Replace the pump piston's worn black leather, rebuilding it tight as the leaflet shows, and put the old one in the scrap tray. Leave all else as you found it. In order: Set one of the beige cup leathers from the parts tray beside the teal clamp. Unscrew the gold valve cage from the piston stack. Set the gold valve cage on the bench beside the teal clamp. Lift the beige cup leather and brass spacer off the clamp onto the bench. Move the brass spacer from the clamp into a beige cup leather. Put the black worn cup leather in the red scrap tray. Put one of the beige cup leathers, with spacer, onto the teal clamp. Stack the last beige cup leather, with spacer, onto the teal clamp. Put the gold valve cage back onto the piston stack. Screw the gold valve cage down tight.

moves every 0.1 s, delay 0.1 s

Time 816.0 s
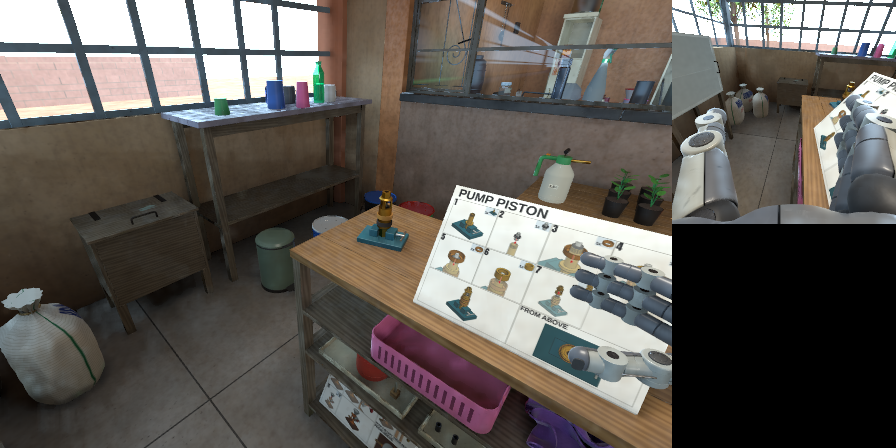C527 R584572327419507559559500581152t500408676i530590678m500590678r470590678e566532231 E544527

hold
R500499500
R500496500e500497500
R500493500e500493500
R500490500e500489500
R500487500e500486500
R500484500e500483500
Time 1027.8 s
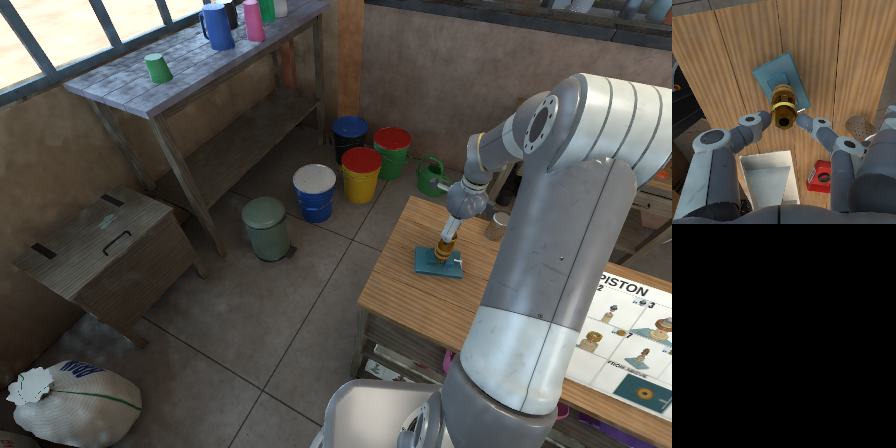C550 R585676393500600500561500579033t500471676i530625656m500527677r470619662e564545318 E504550

R500499499500499500500t500511500m500489500
Rt500502500m500498500r500505495
Rt500509496i500495504m500485493r500503497
Rt500520491i500493506m500468484r500499500
R500500500t500528486i500493506m500457475r500496503
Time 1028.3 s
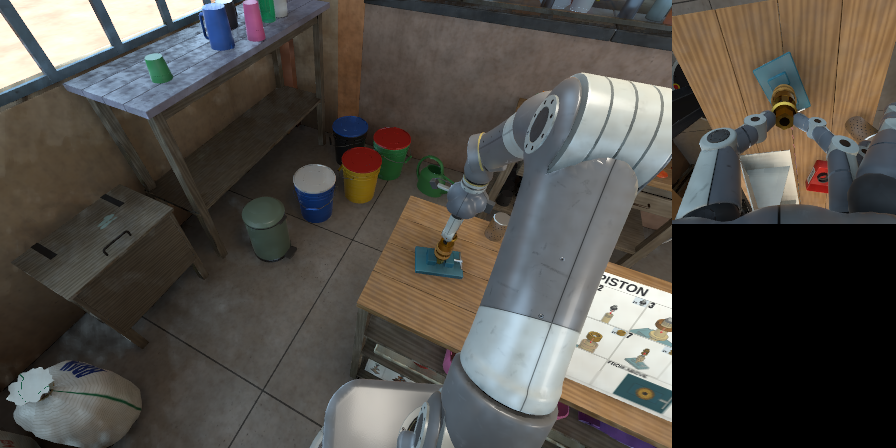C550 R585676393500600500561500580020t500478676i530624657m500521678r470619662e564545318 E504550

Ri500492506m500458477r500495503
R500499500500503500500t500528486i500492506m500458476r500497502
R500499500500514500500t500528487i500492506r500499501
R500499500500526500500i500492505r500501499
R500499500500530501500i500492505r500501499
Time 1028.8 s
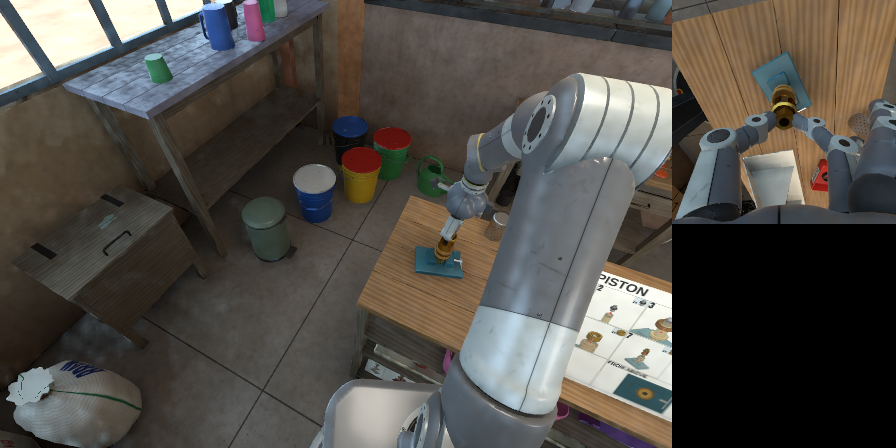C550 R585676393500600500568500573017t500479675i530612667m500519677r470607671e563545318 E504550

R500499500500530501500i500492505
R500499499500529500500i500492505
R500499499500527500500
R500499500500525500500
R500499500500524500500
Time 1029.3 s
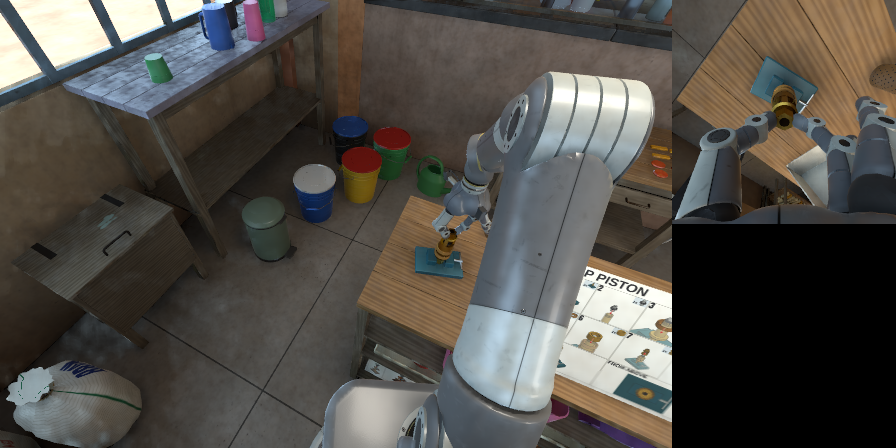C550 R585676392500600500597500526017t500479675i530600675m500520677r470603673e559545319 E504550

R500499499500523500500
R500499499500522500500
R500499499499520500500e498501501
R500499499499518500500
R500499499500512501500
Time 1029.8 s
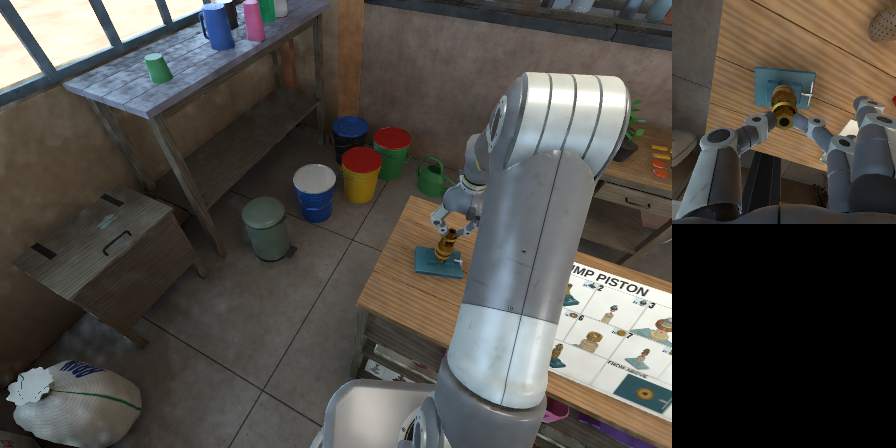C550 R585676392500600500599500484017t500479675i530599675m500520677r470603673e555545321 E504550

hold
hold
Rt500522490m500465482r500504497
Rt500509497m500486495r500502499
Rt500499500m500501500r500501500
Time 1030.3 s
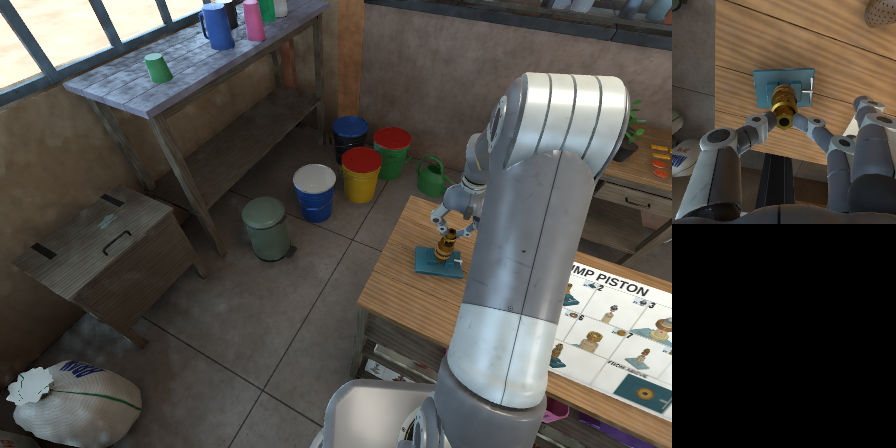C550 R585676392500600500597500475018t500479675i530599675m500520677r470602674e555545321 E504550

Rt500498500m500502500
Rt500497500m500502500
Rt500497500m500503500r500499500
Rt500492500i500512493m500508500r500510494
Ri500515491r500514490
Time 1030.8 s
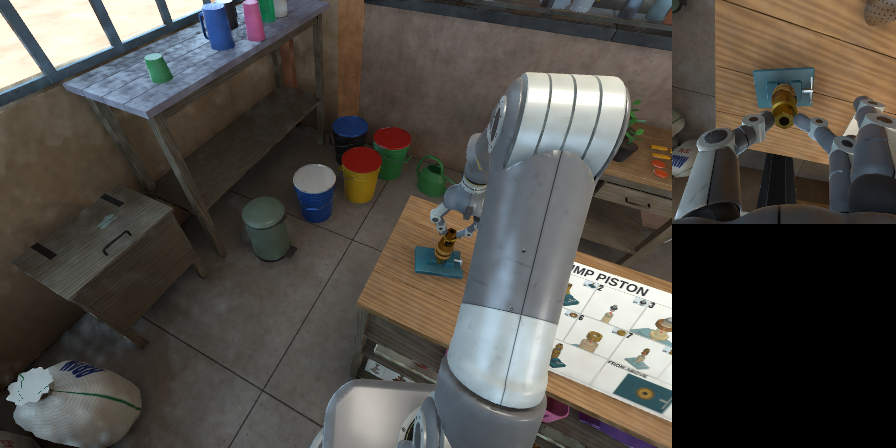C550 R584676392500600500597500474026t500475675i530599675m500524677r470602673e555545321 E504550

Rt500494500i500514491r500517488
Ri500510492m500502501r500513490
R500499500i500508494r500508493
R500490500i500509492r500504496
R500480500t500496500i500507494m500503500r500503497
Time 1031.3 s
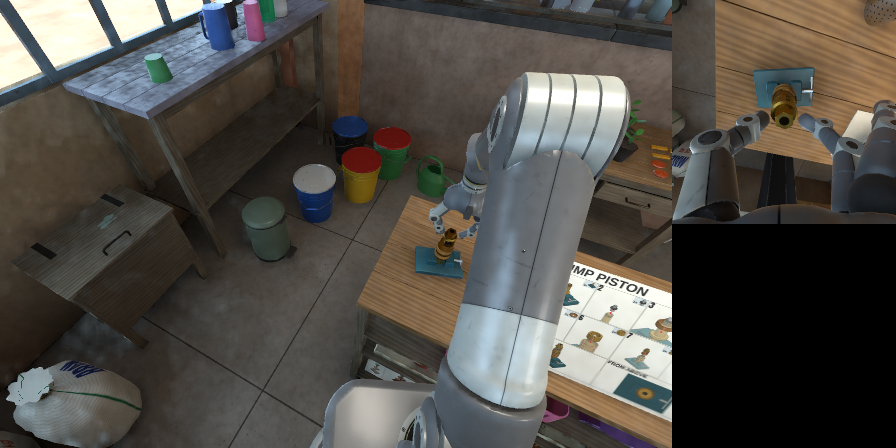C550 R584675392499600500597500474040t500468675i530619662m500531678r470622660e555545321 E504550

R499468497t500487501m500512500r500503497
R498461493t500485501m500514500
R494465480i500501499
R490474468t500494500r500503497
R490484470
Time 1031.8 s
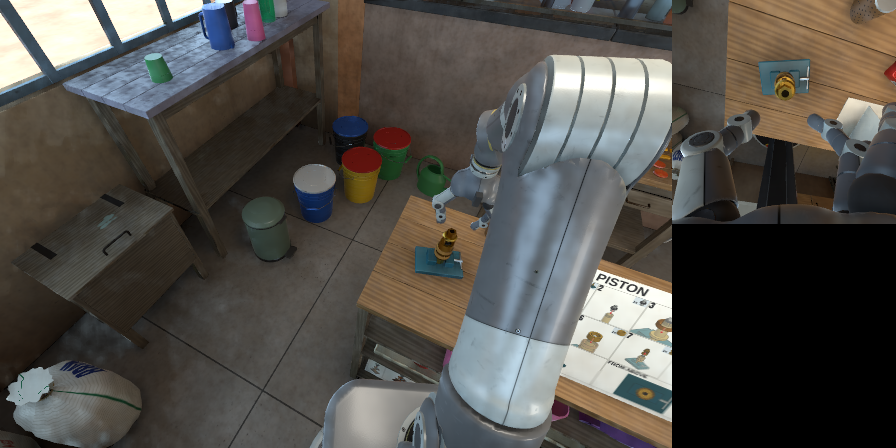C550 R583658386500600500597500474067t500454676i530624657m500544678r470619662e552537310 E504550

R493492478r500503497
R497498489m500501500r500503497
R499499497r500506494
hold
hold
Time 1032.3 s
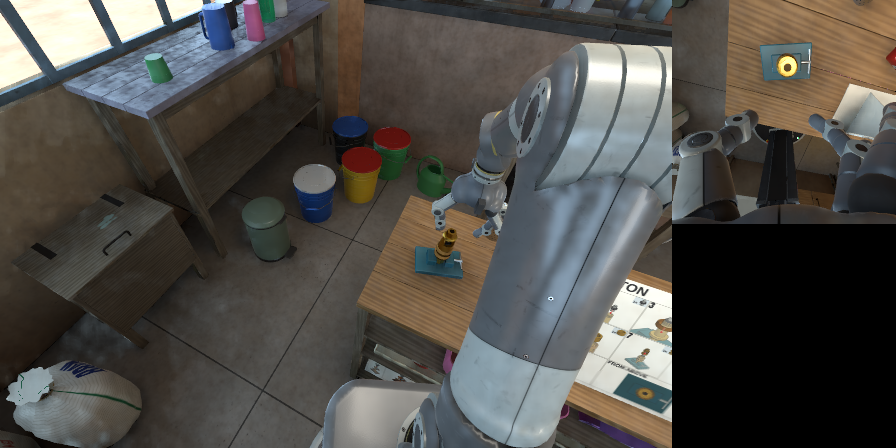C550 R580655378500600500597500474069t500453676i530624657m500545678r470618663e550532301 E504550

hold
hold
hold
hold
hold
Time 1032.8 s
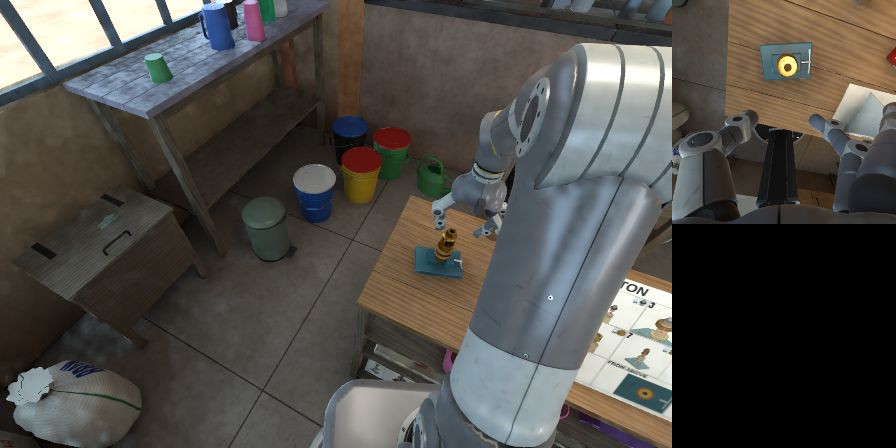C550 R580655378500600500597500474070t500453676i530624657m500545678r470619662e550532301 E504550

hold
hold
hold
hold
hold
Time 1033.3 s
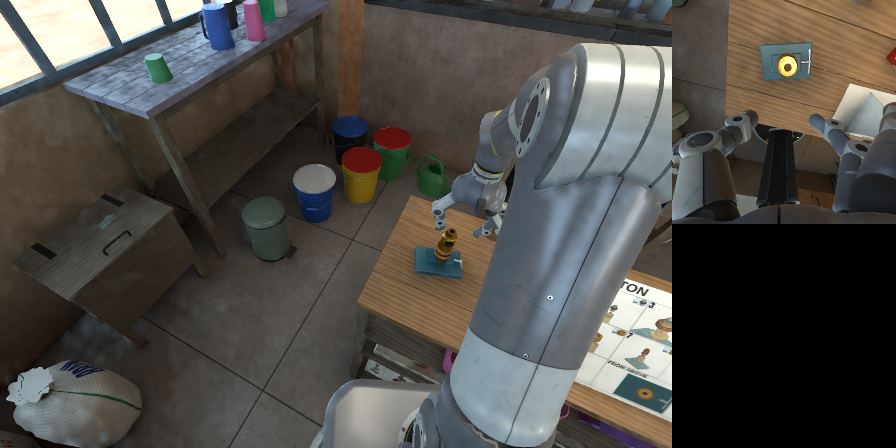C550 R580655378500600500597500474070t500453676i530624657m500545678r470619662e550532301 E504550

done
